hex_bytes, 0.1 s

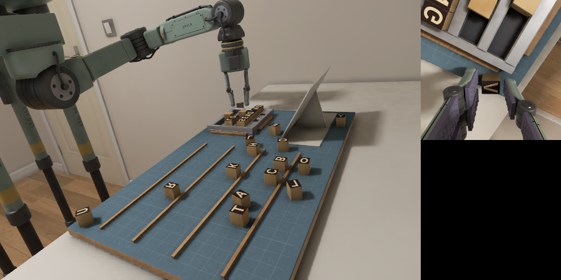R 51 239 847, 0 100 0, -100 0 8, 30. Base. Camera 295, -6 39 92, 99 16 0

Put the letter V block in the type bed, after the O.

800800800800800800E3D800800800
